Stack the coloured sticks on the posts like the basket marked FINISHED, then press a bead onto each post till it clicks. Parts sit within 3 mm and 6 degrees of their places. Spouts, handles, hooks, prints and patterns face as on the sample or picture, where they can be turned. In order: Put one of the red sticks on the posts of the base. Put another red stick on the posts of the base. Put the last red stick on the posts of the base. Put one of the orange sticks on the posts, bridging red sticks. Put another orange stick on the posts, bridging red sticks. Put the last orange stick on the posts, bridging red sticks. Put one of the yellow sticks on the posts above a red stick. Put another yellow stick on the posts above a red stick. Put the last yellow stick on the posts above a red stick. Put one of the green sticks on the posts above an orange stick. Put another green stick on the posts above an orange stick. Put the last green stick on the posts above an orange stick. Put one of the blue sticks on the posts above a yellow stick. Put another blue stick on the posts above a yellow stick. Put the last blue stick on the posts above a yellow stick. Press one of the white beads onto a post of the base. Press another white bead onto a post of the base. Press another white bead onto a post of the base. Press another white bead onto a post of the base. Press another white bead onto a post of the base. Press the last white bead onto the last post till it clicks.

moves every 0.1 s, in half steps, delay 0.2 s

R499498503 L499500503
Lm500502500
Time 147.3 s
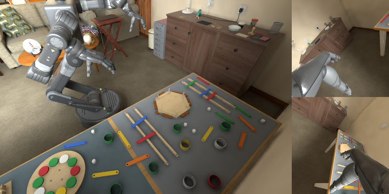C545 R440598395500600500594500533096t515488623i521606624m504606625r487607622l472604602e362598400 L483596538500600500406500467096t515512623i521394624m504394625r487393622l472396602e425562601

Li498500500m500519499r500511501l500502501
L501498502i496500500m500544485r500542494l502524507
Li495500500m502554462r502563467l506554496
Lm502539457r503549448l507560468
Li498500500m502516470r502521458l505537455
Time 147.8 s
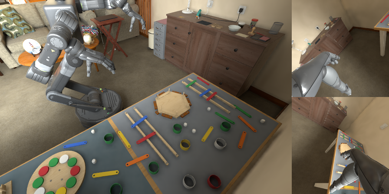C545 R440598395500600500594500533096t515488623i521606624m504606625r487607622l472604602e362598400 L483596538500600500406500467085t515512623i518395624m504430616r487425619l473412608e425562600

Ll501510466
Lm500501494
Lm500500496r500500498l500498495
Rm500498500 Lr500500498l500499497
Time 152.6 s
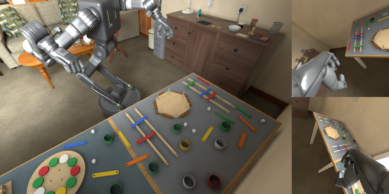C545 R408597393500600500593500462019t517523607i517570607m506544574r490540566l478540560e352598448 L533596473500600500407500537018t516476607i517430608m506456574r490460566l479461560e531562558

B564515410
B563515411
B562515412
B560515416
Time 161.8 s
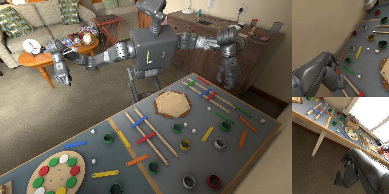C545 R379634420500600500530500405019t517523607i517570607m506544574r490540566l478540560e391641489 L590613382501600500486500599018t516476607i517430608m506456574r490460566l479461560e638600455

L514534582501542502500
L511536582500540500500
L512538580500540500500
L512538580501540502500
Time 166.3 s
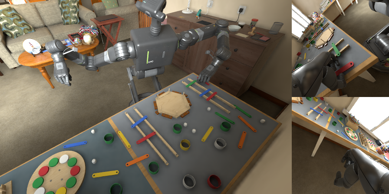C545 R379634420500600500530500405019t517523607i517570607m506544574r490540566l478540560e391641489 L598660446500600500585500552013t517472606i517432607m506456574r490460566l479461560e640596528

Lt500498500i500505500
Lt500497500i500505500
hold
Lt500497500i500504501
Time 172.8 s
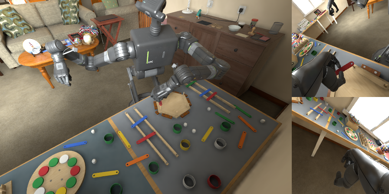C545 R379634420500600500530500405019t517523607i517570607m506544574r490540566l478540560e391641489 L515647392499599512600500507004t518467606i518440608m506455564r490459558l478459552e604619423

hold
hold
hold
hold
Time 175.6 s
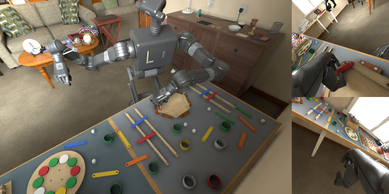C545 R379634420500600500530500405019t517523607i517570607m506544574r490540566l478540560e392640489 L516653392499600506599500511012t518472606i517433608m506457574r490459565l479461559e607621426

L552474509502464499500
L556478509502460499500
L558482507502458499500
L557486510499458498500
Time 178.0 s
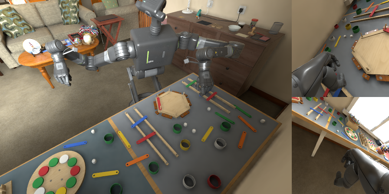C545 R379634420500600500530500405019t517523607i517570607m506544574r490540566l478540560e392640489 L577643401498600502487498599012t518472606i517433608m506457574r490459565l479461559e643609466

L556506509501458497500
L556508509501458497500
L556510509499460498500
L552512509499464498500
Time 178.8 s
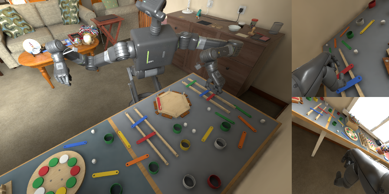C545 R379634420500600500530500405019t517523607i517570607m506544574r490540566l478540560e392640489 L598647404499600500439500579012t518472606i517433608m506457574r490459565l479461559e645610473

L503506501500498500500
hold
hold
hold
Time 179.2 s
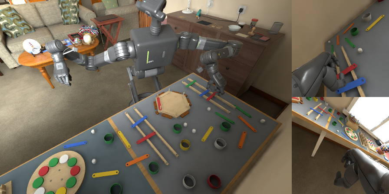C545 R379634420500600500530500405019t517523607i517570607m506544574r490540566l478540560e392640489 L599649404500600500437500577012t518472606i517433608m506457574r490459565l479461559e645611473

hold
hold
hold
L502500499
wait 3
L500512500e500498500
L500524500500498500500
L500532500
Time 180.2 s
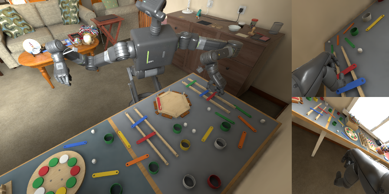C545 R379634420500600500530500405019t517523607i517570607m506544574r490540566l478540560e392640489 L599650404500600500437500577012t518472606i517433608m506457574r490459565l479461559e645611473

L500530500
L500526500
L500520500
L500512500
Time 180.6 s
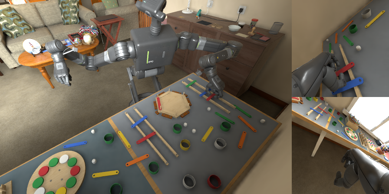C545 R379634420500600500530500405019t517523607i517570607m506544574r490540566l478540560e392640489 L599655404500600500436500577012t518472606i517433608m506457574r490459565l479461559e644613473

hold
hold
Lt500497500i500503500
Lt500495500i501505500
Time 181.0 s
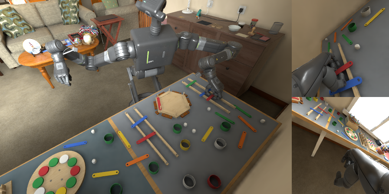C545 R379634420500600500530500405019t517523607i517570607m506544574r490540566l478540560e392640489 L599657404500600500436500577012t517472606i517433608m506457574r490459565l479461559e644614473

Li501505500
L503500501i501505500
L503500501i500505500
Lt500498500i500505500
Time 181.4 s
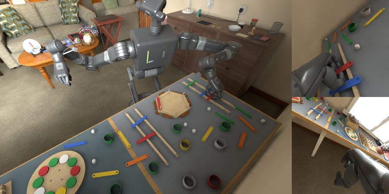C545 R379634420500600500530500405019t517523607i517570607m506544574r490540566l478540560e392640489 L598657404500600501436500577005t517468606i518439608m506457574r490459565l479461559e644614473

Lt500501499i500501499
Lt501499499i501503498m500500498r500500499l500500498
Lt501498498m500500497r500500497
Lt500496499i500504499m500500497l501500497
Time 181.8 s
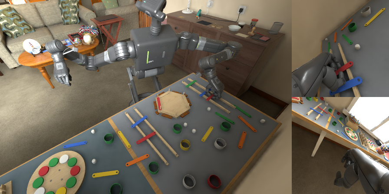C545 R379634420500600500530500405019t517523607i517570607m506544574r490540566l478540560e392641489 L599657404500600500436500577004t518468606i519441608m506457573r490459565l478461558e644614473

Lm500500497r500500497
Lm500500497r500500497l501499498
Li501504498m500500497l500500498
Lm500500497r500500497l500500498
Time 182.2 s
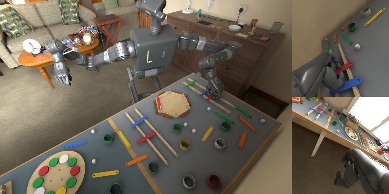C545 R379634420500600500530500405019t517523607i517570607m506544574r490540566l478540560e392640489 L599657404500600500436500577004t518468606i518441608m506457569r490459561l479460555e644613473

R508494497t500502499
R519488492t500503499i500498500m500500499r500500499l501500499e496484512 Lm500499498r500499498l500499498
R538480482t500502500m500499500r499500500l501499500e492460527
R561476469i500499500m500499500r499500500e487450523
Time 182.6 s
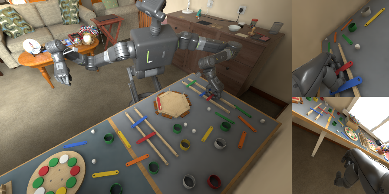C545 R380633419500600500530500405017t517525606i517570607m506544574r490540566l479540560e391640489 L599657404500600500436500577004t518467606i518441608m506456566r490459559l479460553e644614473

R585474458t500503499i500497499m500500499r500500499l500500499e483460499 Lm500500499r500499499l500499499
R599474451t500499500i500500501m500501500r501500500l500501500e479476476
R606474447t500501500i500498500e474474457
R608476446i500499501m500500501r500500501l500500501e470468448
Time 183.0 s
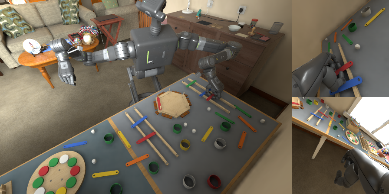C545 R394629412500600500530500405014t517527606i517567607m506543573r490540565l479539559e388632490 L599657404500600500436500577004t518467606i518441608m506456565r490458557l478459552e644614473

R611478446i500498500l500499500e469470432
R609478447i500499500e470466419
R608476446
R608478446
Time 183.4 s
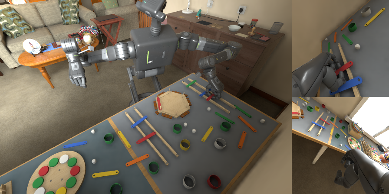C545 R415624402500600500530500405013t517527606i517566608m506543574r490540566l479539560e382626478 L599657404500600500436500577004t518467606i518441608m506456564r490458557l478458552e644613473

R611478446
R611480446
R609480447
R607480448
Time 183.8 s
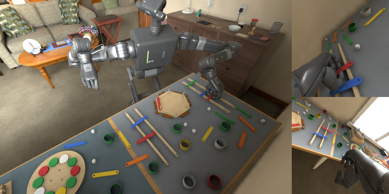C545 R435621391500600500530500405013t517527606i517566608m506543574r490540566l479539559e378614457 L599657404500600500436500577004t518467606i518441608m506456564r490458557l478458552e644613473

R607480448
R606480447
R607480448
R609480447
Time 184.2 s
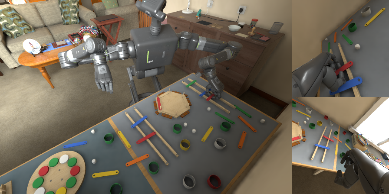C545 R458617380500600500530500405013t517527606i517566608m506543574r490540566l479539559e382601433 L599657404500600500436500577004t518467606i518441608m506456564r490458557l478458552e644613473

R609482447
R609482447
R607482448
R608482450e589458417
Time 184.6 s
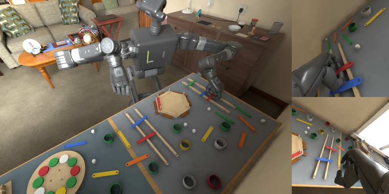C545 R477614370500600501530501405013t517527606i517566608m506543574r490540566l479539559e396588412 L599657403500600500436500577004t518467606i518441608m506456564r490458557l478458552e644613473

R607484448e595468423
R607486448e597462436
R598486452e591464449
R582490460
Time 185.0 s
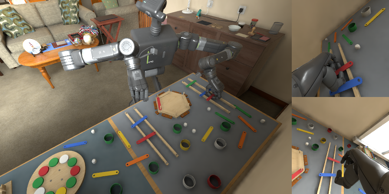C545 R497611360500600501530501405013t517527606i517566608m506543574r490540566l479539559e414581397 L599657403500600500436500577004t518467606i518441608m506456564r490458557l478458552e644613473

R561494472
R537500483
R516500492
R505500497
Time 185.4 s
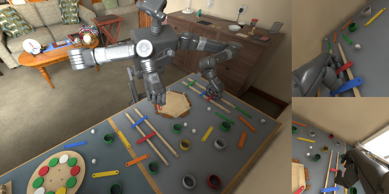C545 R511611353500600500530500405013t517527606i517566608m506543574r490540566l479539559e426576392 L599657403500600500436500577004t518467606i518440608m506456564r490458557l478458552e644613473

hold
hold
hold
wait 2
R496498505
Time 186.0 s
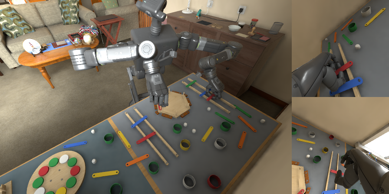C545 R511611353500600500530500405013t517527606i517566608m506543574r490540566l479539559e427576391 L599657403500600500436500577004t518467606i518440608m506456564r490458557l478458552e644613473

hold
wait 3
R497496499
R494496499499504498500
R488494496499508496500
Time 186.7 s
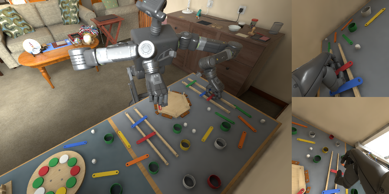C545 R511611353500600500530500405013t517527606i517566608m506543574r490540566l479539559e426576392 L599657403500600500436500577004t518467606i518440608m506456564r490458557l478458552e644613473

R482492495500512493500e485494510
R476488489499516488500e479488516
R470486487498520487500e471486522
R460484483498524482500e465484528
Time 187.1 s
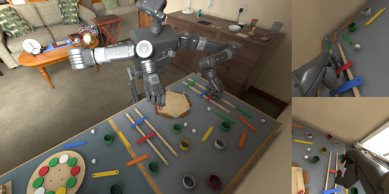C545 R508610352505600500523499403013t517527606i517566608m506543574r490540566l479539559e423575393 L599657403500600500436500577004t518467606i518440608m506456564r490458557l478458552e644613473

R455482482498528479500e460486531
R447480482500534474500e454490535
R442478481501538468500e448492541 Li501505497
R436478480502540463500e445492548
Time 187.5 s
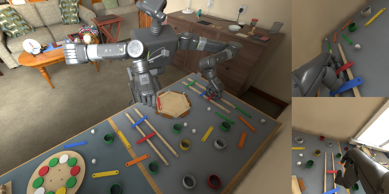C545 R501607348518598497505496400013t517527606i517566608m506543574r490540566l479539559e416573399 L599657403500600500436500577004t518467606i518440608m506456564r490458557l478458552e644613473

R432478480502542460500e443496552
R427480484504544455500e441504556
R425480485505546449500e438516558
R425482487506548441500e437526561
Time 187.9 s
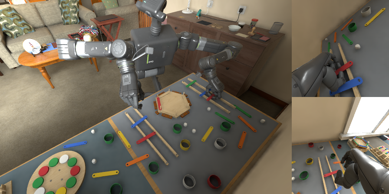C545 R489603344541591490477500403013t517527606i517566608m506543574r490540566l479539559e405572409 L599657403500600500436500577004t518467606i519440608m506456564r490458557l478458552e644613473

R427486491509548434500e438536562
R430490496512548427500e441544563
R437496499514546424500e445558558
R446498502517544417500e452568554
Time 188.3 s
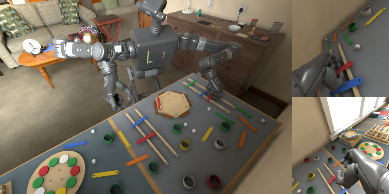C545 R476600341570567477452521415013t517527606i517566608m506543574r490540566l479539559e393579421 L599657403500600500436500577004t518467606i519440608m506456564r490458557l478458552e644614473

R460504505521540412500e460578545
R476506507525534404500e470588539
R494508509529528402500
R512508511534522399500e490600518
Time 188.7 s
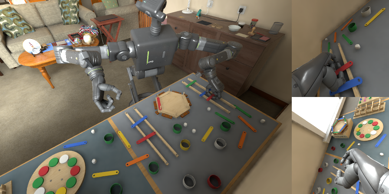C545 R468598341589524461455561434013t517527606i517566608m506543574r490540566l479539559e384594430 L599657403500600500436500577004t518467606i519440608m506456564r490458557l478458552e644613473

R530506513536514402500e501604504
R546504515534504413500e511602491
R557502517522494442500e521590477
R557516517507486481500e525574469
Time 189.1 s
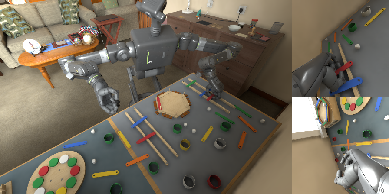C545 R472598342584477451498589454013t517527606i517566608m506543574r490540566l479539559e383612432 L599657403500600501436500577004t518467606i519440608m506456564r490458557l478458552e644613473

R548522514484480527500e527544461
R538528511470476556500e526524459
R531530511464472572500e525512457
R527530511463468575500e526506456
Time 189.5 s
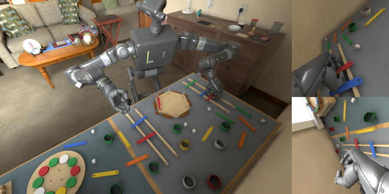C545 R482602345591480463498587450013t517527606i517566608m506543574r490540566l479539559e388623425 L599657403500600501436500577004t518467606i519440608m506456564r490458557l478458552e644614473

R527530511464466572500
R530528506466464568500
R537524502469462561500
R549518499470460556500e551500435
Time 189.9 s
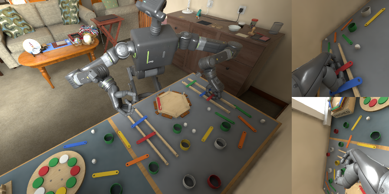C545 R487610348597519484475565428013t517527606i517566608m506543574r490540566l479539559e394624416 L599657403500600500436500577004t518467606i519440608m506456564r490458557l478458552e644613473

R555516497472458552500e554492433
R559510499473456549500e558484435
R560506501474456548500e561478436
R557502503474456548500e561470440
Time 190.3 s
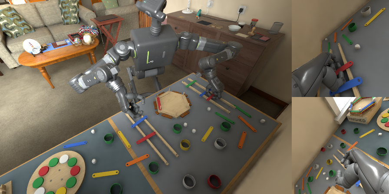C545 R497615348586551503478541411013t517527606i517566608m506543574r490540566l479539559e404623404 L599657403500600501436500577004t518467606i519440608m506456564r490458557l478458552e644614473

R553500504475458550500e559464444
R547494505474460548500e559460451
R540490507474464548500e556456458
R535488506476466547500e552454463
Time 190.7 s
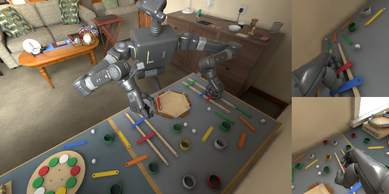C545 R507616348559580514497519402013t517527606i517566608m506543574r490540566l479539559e415616393 L599657403500600501436500577004t518467606i519440608m506456564r490458557l478458552e644614473

R529488505477468544500e548452468
R523486502480470542500e543454474
R517482503482474538500e542454480
R512480504484478534500e533456485
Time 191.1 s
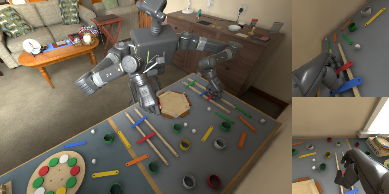C545 R511615349534593511513507401013t517527606i517566608m506543574r490540566l479539559e425607387 L599657403500600500436500577004t518467606i519440608m506456564r490458557l478458552e644614473

R509482503485482532500e528462488
R507484503487484528500e529466490
R506484501489488524500e526470492
R503486501492490520500
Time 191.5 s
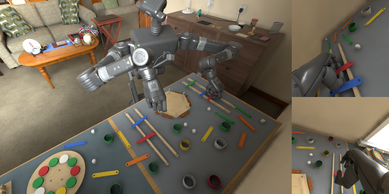C545 R512612349509599504526502403013t517527606i517566608m506543574r490540566l479539559e431600384 L599657403500600500436500577004t518467606i519440608m506456564r490458557l478458552e644614473

R500490500493494514500
R501492502496494508500
R499496503498498504500
hold
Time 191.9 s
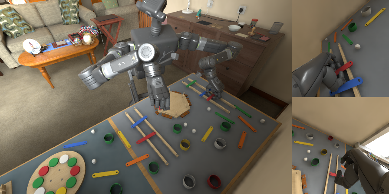C545 R513611348500600500530500405013t517527606i517566608m506543574r490540566l479539559e434596384 L599657403500600500436500577004t518467606i519440608m506456564r490458557l478458552e644613473

R498498501
hold
hold
R491506497500496500500 L498492501
R482518490500494500500 L498484501
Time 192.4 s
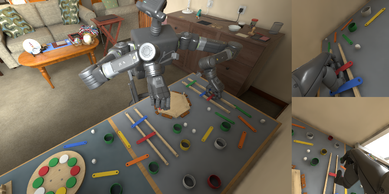C545 R512611348500600500530500405013t517527606i517566608m506543574r490540566l479539559e434596384 L599657404500600500436500577004t518467606i519440608m506456564r490458557l478458552e644613473

R471544481500490500500 L497476499
R462566475500486500500 L491474497
R454586470500484500500 L472470487499502498500
R449596467500482500500e439550528 L451466477
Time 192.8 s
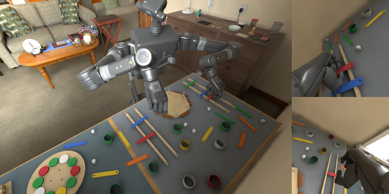C545 R508618345500600500536500407013t517527606i517566608m506543574r490540566l479539559e428601385 L598654403500600500436499577004t518467607i519441608m506456564r490458557l478458552e644612472

R451602465499482498500e443546530 L425462463500504500500e464488409
R453600469499484498500 L410460454500504500500e450470392
R462586475499486498500 L399460449500504500500e441444388
R469570482500490500500 L396462449500504500500e433424395
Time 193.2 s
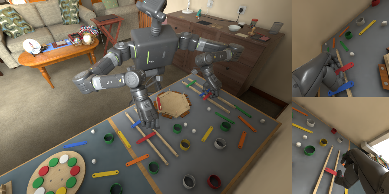C545 R498640338500600500547500412013t517527606i517566608m506543574r490540566l479539559e418610391 L584646395500600500438500578004t518467607i519441608m506456564r490458557l478458552e638610456

R481546489500494500500 L396464449498504501500e424410406
R489528495 L395466447498504501500e418420415
R497510499 L395470450498506501500e409430424
L399476449500506500500e408446434
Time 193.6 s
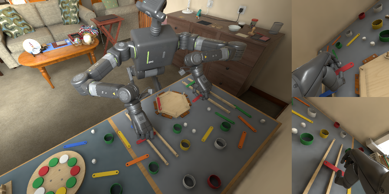C545 R494648335500600500551500414013t517527606i517566608m506543574r490540566l479539559e414614394 L566641386500600500440500580004t518467607i519441608m506456564r490458557l478458552e624594438

L414482456e420466448
L431490464498504501500e435486459
L459504482498502501500
L483510492
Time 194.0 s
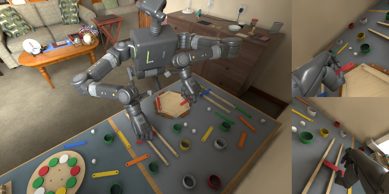C545 R494649335500600500551500414013t517527606i517566608m506543574r490540566l479539559e414614394 L549637377500600500442500582004t518467607i519441608m506456564r490458557l478458552e608587426

L498508501
hold
hold
L501498502
